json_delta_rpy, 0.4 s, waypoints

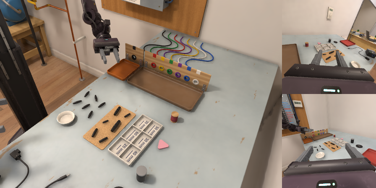R 396 -146 965, 39 92 -8, 92 -39 1, 110. L 373 301 951, 89 -42 -18, -41 -91 11, 45. Camera 985 -156 1455, -50 53 -68, 71 71 3

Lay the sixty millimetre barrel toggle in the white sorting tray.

{"right": {"position": {"x": -0.3, "y": 0.2, "z": -0.4}, "rotation": {"roll": 0.0, "pitch": -0.1, "yaw": 0.0}}, "left": {"position": {"x": 71.8, "y": -50.1, "z": 11.6}, "rotation": {"roll": 12.4, "pitch": 11.6, "yaw": -21.4}, "grip": 0.29}}
